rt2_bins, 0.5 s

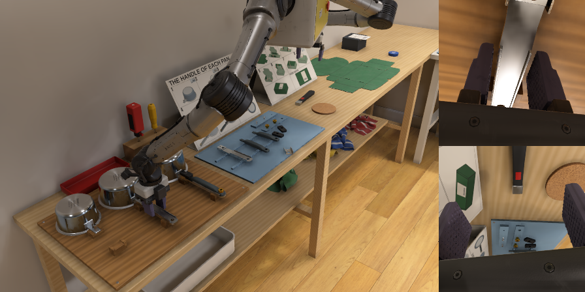R 29 -465 182, 1 14 -99, -100 6 0, 94. L 284 619 35, -1 0 -100, -34 -94 0, 36. Base. Camera -321 1497 865, 34 -79 -51, -93 -37 -4

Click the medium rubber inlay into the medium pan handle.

0 128 128 128 128 128 128 0 109 85 163 128 128 128 156 128 128 128
